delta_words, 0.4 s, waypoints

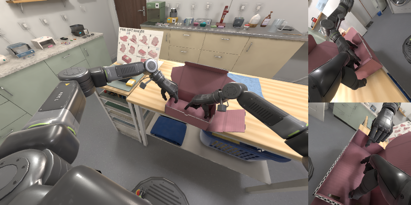R 220 491 371, -3 100 -3, -83 -1 56, 71, tips 15 -12 122, 15 103 124, 6 43 75, -10 41 66, -21 40 59. L 84 451 431, 17 98 6, -86 12 50, 29, tips 15 -16 124, 15 -77 125, 7 -43 73, -10 -41 65, -22 -39 60. Base. Head 24 44. Camera 1354, -2 74 68, 100 2 0

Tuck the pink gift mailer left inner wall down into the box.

R right 2 down 10 near 3 tipnear 1 close 15t504504500i500488503m500500500l500500500 L right 6 down 8 near 3 tipaway 7 tipleft 13 open 1t500500500i501500500m499499504r500501500l500500500 B500500500
